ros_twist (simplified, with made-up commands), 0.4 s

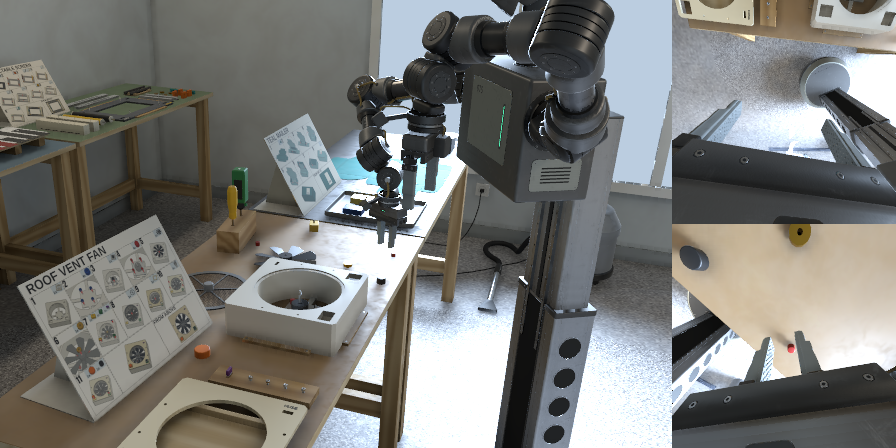R 256 -345 63, 0 0 -100, 55 -83 0, 30. L 398 316 457, 0 0 -100, -61 -79 0, 110. Base. Camera 807 1464 878, -20 -91 -38, -98 20 3

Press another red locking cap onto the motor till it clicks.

right_twist: {linear: {x: -0.070, y: -0.053, z: -0.010}, angular: {x: 0.00, y: 0.00, z: -0.14}}
right_gripper: {position: 0.030}
left_twist: {linear: {x: 0.000, y: 0.000, z: 0.000}, angular: {x: 0.00, y: 0.00, z: 0.00}}
left_gripper: {position: 0.110}
cmd_vel: {linear: {x: 0.000, y: 0.000}, angular: {z: 0.000}}
